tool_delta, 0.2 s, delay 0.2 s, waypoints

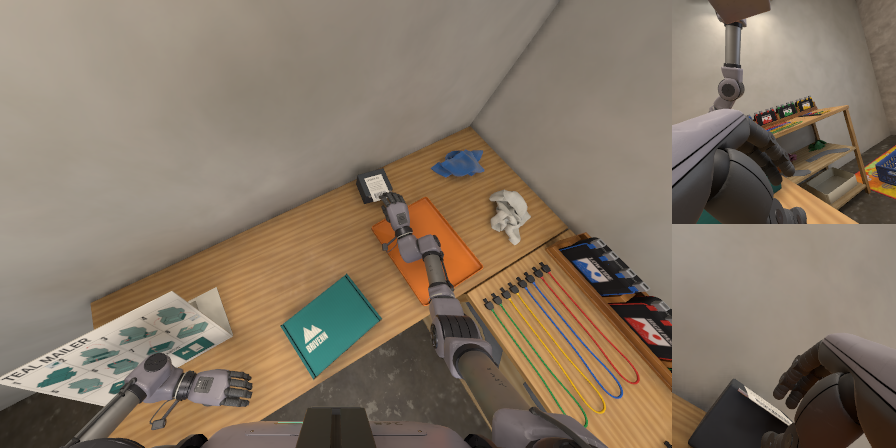R 189 805 404, -24 58 78, -17 -82 55, 32, tips 15 24 124, 23 71 126, 5 70 126, -13 71 122, -33 71 109. L -273 779 -235, 54 77 -33, -84 53 -14, 30, tips 15 -24 124, 22 -69 125, 5 -70 125, -13 -70 121, -33 -71 110. Base. Head 0 69. Camera 1685, 0 93 36, 100 0 0

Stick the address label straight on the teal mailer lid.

R500514523500500500501t500499500i500500500m500500500r500500500l500500500 L501499500500500500499t500500500i500500500m500500500r500500500l500500500 B500500500 E500500
